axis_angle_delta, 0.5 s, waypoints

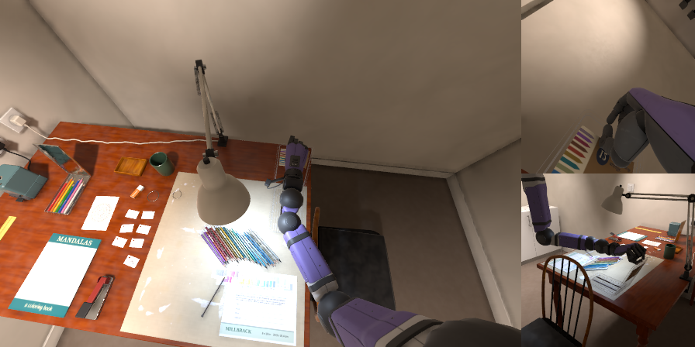R 155 -533 197, -1 -84 -54, 1 -54 84, 0, tips 17 38 104, 19 55 103, 7 34 82, -9 30 74, -18 31 66. Base. Camera 209 -63 826, 7 -46 -89, -99 -14 0

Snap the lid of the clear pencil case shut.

position: 0.0 4.9 1.6; rotation: -1.00 -0.03 0.00 9.1; gripper: 0.0; thumb: 0.0 0.2 -0.1; index: 0.0 -0.1 -0.1; middle: 0.0 0.0 0.0; ring: 0.1 0.0 -0.2; little: 0.0 0.1 0.0
base: 0.0 0.0 0.0
